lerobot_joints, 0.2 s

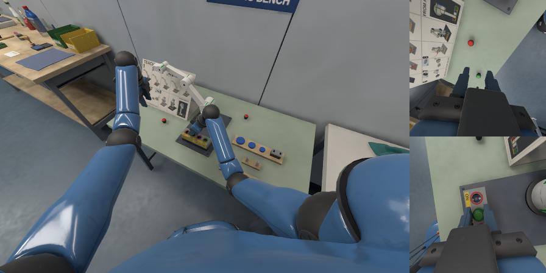R joints -11 25 96 19 -96 -33, 621 -42 875, 32 38 -87, 77 -64 0, 27. L joints -4 62 57 0 -109 -112, 751 173 1018, 17 -1 -99, -89 43 -16, 38. Torso joints 590. Base. Camera 103 -14 1507, 59 -11 -80, -19 -98 0
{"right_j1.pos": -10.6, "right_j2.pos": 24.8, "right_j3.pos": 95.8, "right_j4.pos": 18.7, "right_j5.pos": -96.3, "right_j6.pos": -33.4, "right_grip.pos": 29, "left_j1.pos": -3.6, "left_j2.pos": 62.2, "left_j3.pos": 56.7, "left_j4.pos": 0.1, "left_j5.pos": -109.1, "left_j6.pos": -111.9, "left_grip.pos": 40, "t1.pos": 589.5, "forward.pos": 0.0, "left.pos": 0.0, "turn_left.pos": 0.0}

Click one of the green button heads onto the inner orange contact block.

{"right_j1.pos": -10.7, "right_j2.pos": 24.3, "right_j3.pos": 94.9, "right_j4.pos": 18.6, "right_j5.pos": -95.2, "right_j6.pos": -33.7, "right_grip.pos": 0, "left_j1.pos": -3.7, "left_j2.pos": 62.2, "left_j3.pos": 56.7, "left_j4.pos": 0.1, "left_j5.pos": -109.1, "left_j6.pos": -111.9, "left_grip.pos": 40, "t1.pos": 589.5, "forward.pos": -0.2, "left.pos": 0.0, "turn_left.pos": 0.0}
